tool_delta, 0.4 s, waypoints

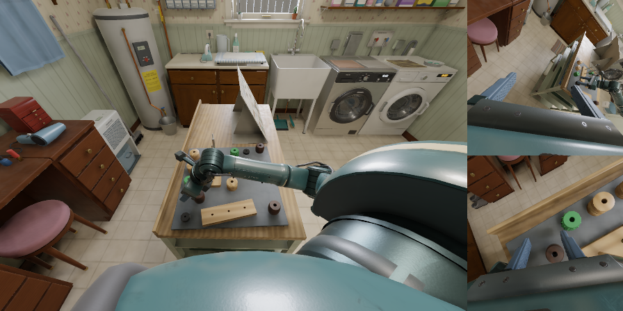R -161 499 336, -49 86 16, 28 -1 96, 60. L -523 226 -29, 0 64 77, 89 -35 29, 110. Base. Head -32 44. Camera 573, 0 70 72, 100 0 0

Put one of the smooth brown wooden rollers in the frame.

R496499498500500500500 B500500500 E500500
